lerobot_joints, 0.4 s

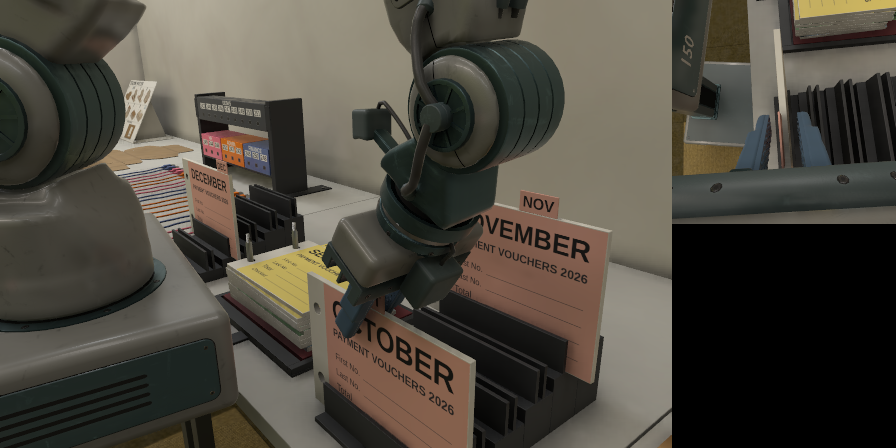R joints 33 29 -17 134 32 53 5, 282 -147 142, -7 54 -84, 99 13 0, 24. Torso joints 559. Base. Camera 73 -509 364, 43 85 -31, 88 -47 -5
{"j1.pos": 33.0, "j2.pos": 28.9, "j3.pos": -17.3, "j4.pos": 133.6, "j5.pos": 31.9, "j6.pos": 53.2, "j7.pos": 5.0, "grip.pos": 22, "t1.pos": 559.4, "forward.pos": 0.0, "left.pos": 0.0, "turn_left.pos": 0.0}

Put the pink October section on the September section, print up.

{"j1.pos": 32.8, "j2.pos": 28.7, "j3.pos": -17.4, "j4.pos": 133.6, "j5.pos": 31.8, "j6.pos": 53.1, "j7.pos": 5.3, "grip.pos": 0, "t1.pos": 559.4, "forward.pos": 0.1, "left.pos": 0.0, "turn_left.pos": 0.0}
